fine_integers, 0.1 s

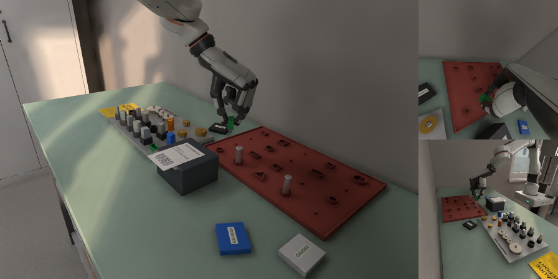R 736 139 123, 1 1 -100, 67 -75 0, 2, tips 21 49 176, 23 81 177, 9 65 89, -14 61 80, -31 59 72. Base. Camera 278 -319 394, 57 68 -46, 78 -63 3
73580,13858,12334,-29306,-11178,-176,223,2139,4941,17589,2293,8132,17745,942,6455,8869,-1424,6057,7983,-3111,5912,7235,0,0,0

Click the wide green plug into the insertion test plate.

72421,14807,12027,-30085,-8841,27,0,2363,7213,16828,2653,5979,16891,936,6451,8849,-1490,6027,8005,-3036,5872,7231,1,11,-2
